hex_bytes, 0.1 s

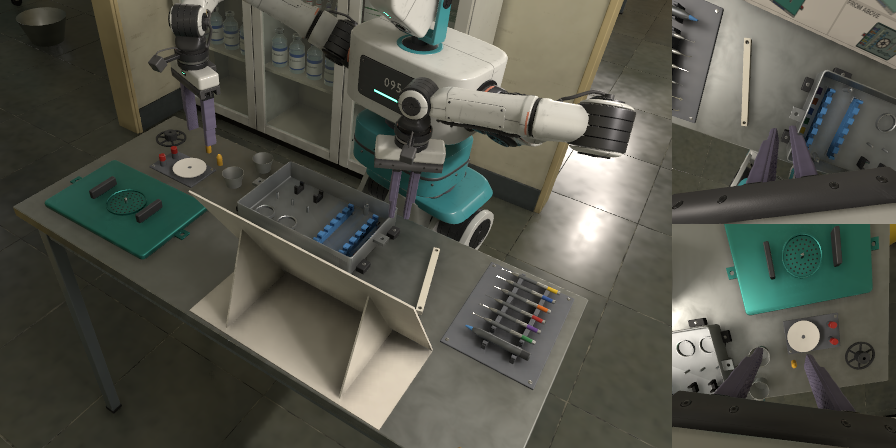R -270 729 1129, 0 100 0, -63 0 77, 70. L 170 759 912, -1 100 0, -100 -1 7, 19. Base. Camera 1714, 3 66 75, 100 -5 0

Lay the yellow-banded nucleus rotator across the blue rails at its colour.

8008008008008008007498607127FD7FE803713D9F800800800
